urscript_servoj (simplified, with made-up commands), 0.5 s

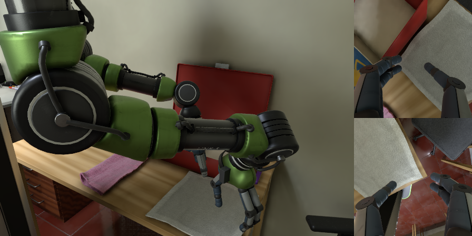R joints 2 -3 83 36 -92 71, 414 -174 100, 1 -3 -100, 25 -97 3, 70, tips 0 -44 146, 12 44 147, -12 43 147. L joints -24 -3 81 28 -64 83, 447 46 85, 30 14 -94, -25 -94 -22, 47, tips 0 32 146, 12 -31 147, -12 -31 147. Torso joints 816. Base. Camera 121 -547 527, 34 86 -39, 93 -36 2
right: servoj([0.0432, -0.0525, 1.4535, 0.6349, -1.6136, 1.2358])
right: rq_move(113)
right: set_thumb([0.000, -0.044, 0.146])
right: set_index([0.012, 0.044, 0.147])
right: set_middle([-0.012, 0.043, 0.147])
left: servoj([-0.4163, -0.0499, 1.4073, 0.4938, -1.1114, 1.4406])
left: rq_move(161)
left: set_thumb([0.000, 0.032, 0.146])
left: set_index([0.012, -0.031, 0.147])
left: set_middle([-0.012, -0.031, 0.147])
set_torso([0.816])
set_base([0.000, 0.000, 0.0000])

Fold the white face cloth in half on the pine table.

right: servoj([-0.0433, -0.0943, 1.4663, 0.6217, -1.6187, 1.1803])
right: rq_move(132)
right: set_thumb([0.000, -0.038, 0.145])
right: set_index([0.012, 0.038, 0.146])
right: set_middle([-0.012, 0.037, 0.147])
left: servoj([-0.3948, 0.0355, 1.3093, 0.5301, -0.9955, 1.7775])
left: rq_move(165)
set_base([0.000, 0.000, -0.0004])
